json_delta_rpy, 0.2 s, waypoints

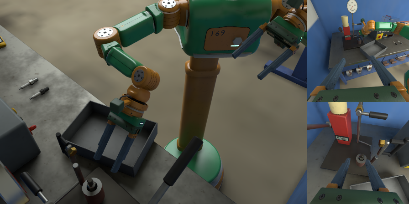R 496 -364 159, 56 -45 -69, -64 -77 -1, 48. L 317 7 312, 41 -76 -50, -85 -52 9, 80. Camera 859 -262 756, -68 3 -73, 4 100 0

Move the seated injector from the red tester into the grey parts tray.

{"right": {"position": {"x": 7.3, "y": -7.8, "z": -11.6}, "rotation": {"roll": 0.5, "pitch": 0.1, "yaw": -3.0}}, "left": {"rotation": {"roll": -0.1, "pitch": 0.0, "yaw": -0.1}}}
